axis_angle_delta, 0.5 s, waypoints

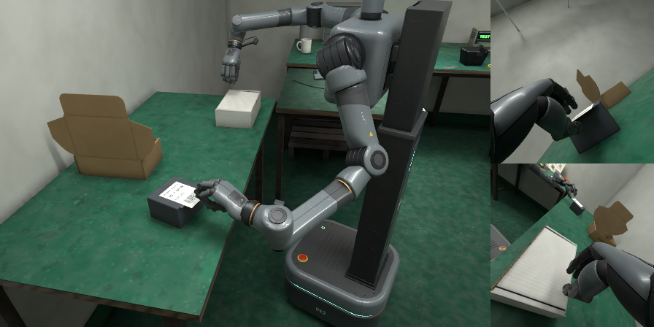R 638 -80 146, -1 2 -100, -22 98 2, 21, tips 17 28 124, 25 65 125, 6 65 125, -14 65 121. L 241 614 86, 83 6 -55, -55 -4 -83, 26, tips 17 -26 124, 25 -68 125, 6 -68 125, -13 -40 66. Base. Camera -259 1156 662, 48 -70 -54, -83 -55 -2

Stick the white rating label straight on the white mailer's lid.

right position: 0.1 -0.1 0.0; rotation: 0.04 0.96 -0.28 0.4; gripper: 2.0; thumb: 0.0 0.1 0.0; index: 0.0 0.1 0.0; middle: 0.0 0.0 0.0; ring: 0.0 0.0 0.0
left position: 2.7 0.3 -0.8; rotation: 0.98 0.18 -0.12 0.2; gripper: 2.6; thumb: 0.0 0.0 0.0; index: 0.0 0.0 0.0; middle: 0.0 0.0 0.0; ring: 0.0 0.0 0.0
base: 0.0 0.0 -0.1
